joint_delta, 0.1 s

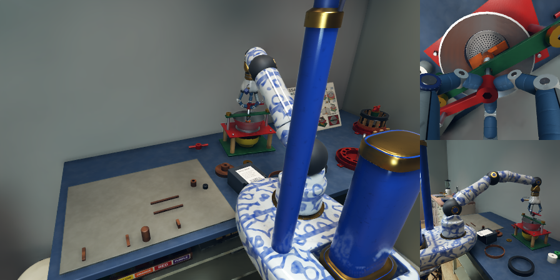R joints -2 51 -38 55 29 80 -47, 644 -154 223, 4 -1 -100, 95 32 3, 18, tips 0 -19 132, 12 7 132, -15 10 132. Torso joints 591. Base. Camera -415 500 686, 82 -34 -47, -39 -92 0

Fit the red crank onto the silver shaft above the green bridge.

R496511506508493487485485t500519485i477490480m523482476
